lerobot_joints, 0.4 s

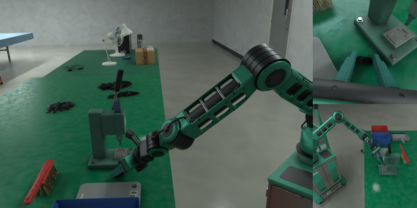R joints -79 55 -29 90 19 13 -126, 808 519 19, 74 5 -67, 7 -100 0, 43. Camera 23 1094 629, 66 -67 -33, -72 -70 -2
{"j1.pos": -79.4, "j2.pos": 54.8, "j3.pos": -29.1, "j4.pos": 90.4, "j5.pos": 18.9, "j6.pos": 12.6, "j7.pos": -125.8, "grip.pos": 34}

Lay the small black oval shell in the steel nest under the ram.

{"j1.pos": -79.7, "j2.pos": 51.9, "j3.pos": -29.8, "j4.pos": 94.0, "j5.pos": 17.4, "j6.pos": 9.6, "j7.pos": -128.1, "grip.pos": 32}
